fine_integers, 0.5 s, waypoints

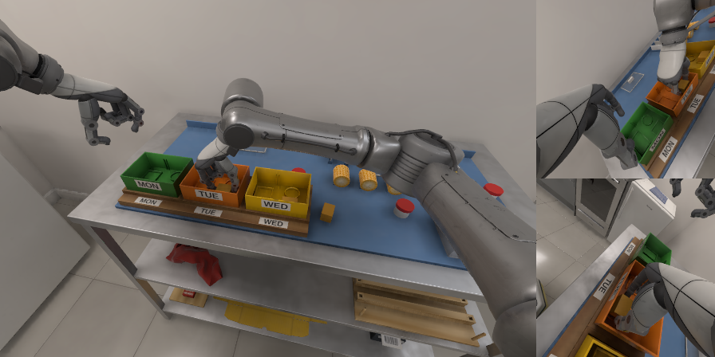R 559 113 74, -4 -21 -98, 20 96 -21, 22, tips 14 24 134, 16 76 135, 7 49 68, -12 47 60. L 585 326 210, 0 0 -100, -82 58 0, 30, tips 14 -19 122, 17 -83 124, 7 -47 80, -11 -44 71. Base. Head 0 42. Camera 139 2 487, 74 0 -67, 0 -100 0
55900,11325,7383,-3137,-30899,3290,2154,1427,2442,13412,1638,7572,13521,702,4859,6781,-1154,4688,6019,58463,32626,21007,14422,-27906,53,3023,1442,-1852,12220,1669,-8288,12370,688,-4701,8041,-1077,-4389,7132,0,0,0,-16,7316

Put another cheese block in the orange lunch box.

55916,11338,6106,-3144,-30917,3280,663,1226,3333,13208,1701,6791,13377,701,4811,6823,-1107,4622,6030,58458,32625,21006,14421,-27906,52,3007,1407,-1850,12218,1647,-8338,12372,617,-4702,8006,-1074,-4389,7141,-1,-2,-2,-13,7316
